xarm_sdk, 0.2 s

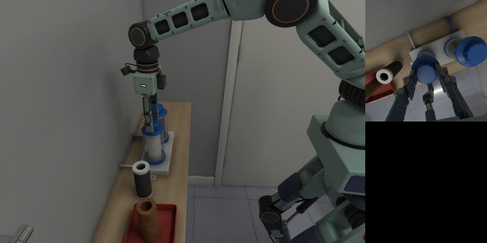R 635 0 196, 1 0 -100, -2 -100 0, 46. Base. Camera 434 610 611, 13 -83 -55, -99 -15 0
arm.set_servo_cartesian([634.8, 0.0, 196.0, -179.9, -0.5, -1.3])
arm.set_gripper_position(286)
base.move(0.0, 0.0, 0.0)

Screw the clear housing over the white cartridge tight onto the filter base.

arm.set_servo_cartesian([635.0, -0.2, 195.6, -179.9, -0.6, -1.2])
arm.set_gripper_position(350)
